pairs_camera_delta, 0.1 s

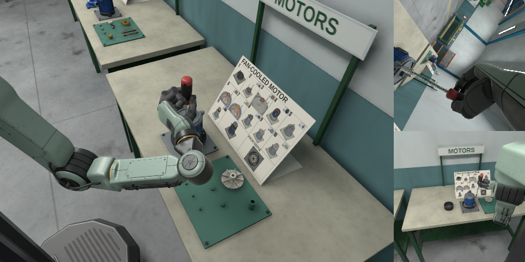R -33 -105 827, 37 -70 61, -92 -36 14, 21, tips 20 37 148, 32 74 150, 9 79 150, -14 51 68. Base. Camera 835, 0 -69 -72

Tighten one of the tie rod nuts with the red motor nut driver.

position x=+1 y=+0 z=+0 rotation rx=-0.2 ry=+0.0 rz=+0.2 grip=-15 thumb thumb_x=+5 thumb_y=+36 thumb_z=-15 index index_x=-4 index_y=-22 index_z=-9 middle middle_x=-2 middle_y=-20 middle_z=-8 ring ring_x=+0 ring_y=+0 ring_z=+0 | base forward=+0 left=+0 turn_left=+0.0
